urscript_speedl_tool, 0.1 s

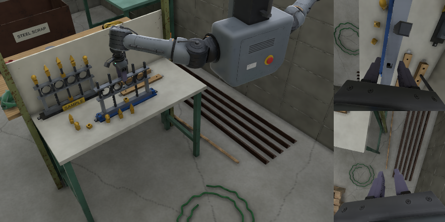R 428 885 1793, -22 97 13, 51 0 86, 27. L -317 1039 1497, 1 100 0, -59 0 81, 44. Base. Camera 1260, -3 66 75, 100 5 0

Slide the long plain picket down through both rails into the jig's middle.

speedl(in_tool([0.000, 0.000, 0.000, 0.00, 0.00, 0.00]), a=5) # right
rq_move(183) # right
speedl(in_tool([-0.001, 0.000, -0.050, 0.00, 0.06, 0.08]), a=5) # left
rq_move(136) # left
set_base([0.000, 0.000, 0.00])
